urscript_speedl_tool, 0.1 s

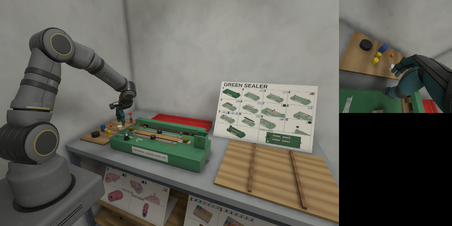R -259 339 819, -4 100 3, -54 -5 84, 38, tips 12 14 105, 20 65 106, 5 64 105. Base. Camera 437, -1 34 94, 100 3 0

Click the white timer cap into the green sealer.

speedl(in_tool([-0.039, 0.218, 0.069, 0.05, -0.03, -0.01]), a=5)
rq_move(135)
set_thumb([0.000, 0.000, 0.000])
set_index([0.000, 0.000, 0.000])
set_middle([0.000, 0.000, 0.000])
set_base([0.000, 0.000, 0.00])
